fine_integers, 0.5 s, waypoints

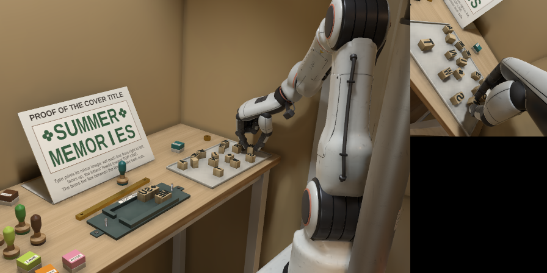R 491 -332 43, 13 -21 -97, 94 33 6, 3, tips 21 49 176, 22 83 178, 10 62 92, -14 58 81, -31 59 74. Base. Camera -209 731 571, 60 -71 -37, -75 -66 5
49144,-33198,4287,16827,23669,-1419,254,2142,4888,17621,2238,8326,17767,963,6218,9217,-1439,5833,8143,-3089,5881,7378,0,0,0

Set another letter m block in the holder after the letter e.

49022,-28686,6971,18995,22092,-1686,94,2142,5788,17421,2354,7452,17489,963,6318,8917,-1439,6033,7943,-3027,5876,7348,-8,8,0
